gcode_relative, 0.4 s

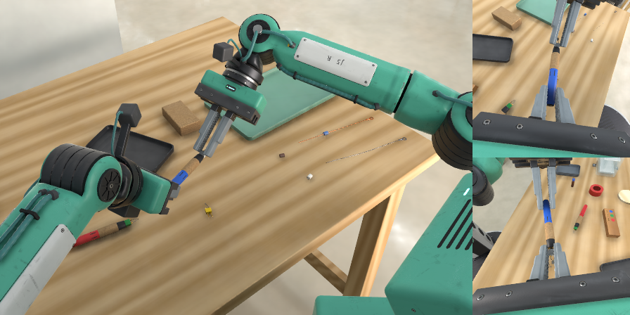R 442 323 138, -64 44 -62, 46 87 14, 10. L 347 375 135, 61 -33 -72, -48 -88 0, 13. Camera -198 248 706, 73 2 -68, 3 -100 0

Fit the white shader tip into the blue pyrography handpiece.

T1 G91 G1 X-4.6 Y2.1 Z0.2 A0.2 B0.4 C0.1 S0.0
T2 G91 G1 X0.0 Y0.0 Z0.0 A0.0 B0.0 C0.0 S0.0
